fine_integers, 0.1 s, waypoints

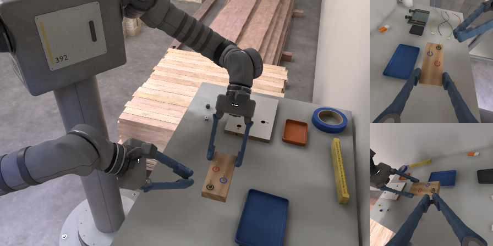R 581 22 153, 34 75 -57, 78 -56 -28, 6. L 562 168 110, 38 -56 -73, -83 -56 0, 59. Camera 960 -283 739, -59 47 -65, 62 79 0
58098,2173,15273,-21460,-9124,-9032,631,56231,16755,11018,23341,-12421,9175,5864

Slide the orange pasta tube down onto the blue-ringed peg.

59978,2787,19494,-18315,-10059,-10638,374,56839,15276,13297,23378,-12265,9170,4880
